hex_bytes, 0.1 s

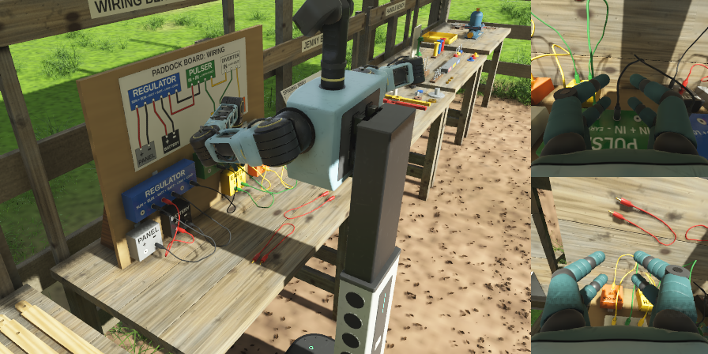R 188 755 1604, -7 100 2, -41 -1 -91, 36, tips 19 -26 131, 19 26 131, -19 26 131, -19 -26 131. L -123 761 1439, -1 100 1, -52 0 -86, 25, tips 19 21 131, 19 -21 131, -19 -21 132, -19 20 131. Base. Camera 992, -1 49 87, 100 2 0

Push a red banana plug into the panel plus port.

800800800800800800AD88008008008008008008008008008008008009068B98108027F86D5AD4800800800800800800800800800800800800800800800
